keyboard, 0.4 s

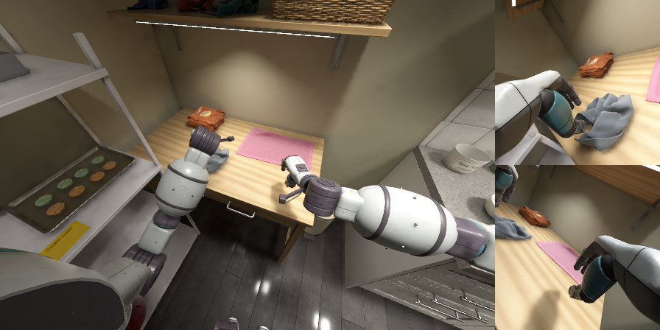R 164 542 431, -4 91 41, -5 -41 91, 40, tips 21 28 153, 30 88 154, 6 88 154. L -210 537 583, -14 96 22, 48 26 -84, 38, tips 21 -29 153, 30 -87 155, 6 -87 155. Base. Head 12 48. Camera 1506, 0 74 67, 100 0 0

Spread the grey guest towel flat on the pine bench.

L> a21 f22 s18 e10 x8 thumb 0 -3 0 index 0 3 0 middle 0 1 0
